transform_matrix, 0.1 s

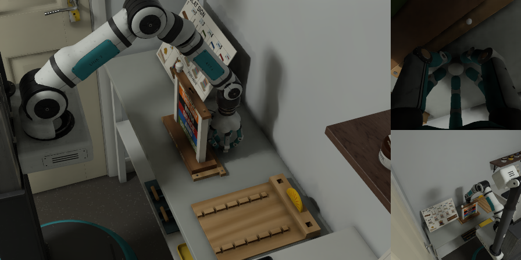R 622 16 30, 0 0 -100, 99 10 0, 36, tips 0 -26 146, 25 -8 147, 15 21 147, -16 21 147, -25 -8 147. Base. Camera 55 -1212 1360, 26 68 -69, 95 -32 4
matrix: -0.103 0.995 -0.003 0.622 0.995 0.103 -0.004 0.016 -0.004 -0.003 -1.000 0.030; gripper: 0.036; thumb: 0.000 -0.026 0.146; index: 0.025 -0.008 0.147; middle: 0.015 0.021 0.147; ring: -0.016 0.021 0.147; little: -0.025 -0.008 0.147
base: 0.000 0.000 0.000

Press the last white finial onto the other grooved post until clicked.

matrix: -0.103 0.995 -0.001 0.622 0.995 0.103 -0.004 0.016 -0.004 -0.001 -1.000 0.028; index: 0.025 -0.008 0.146
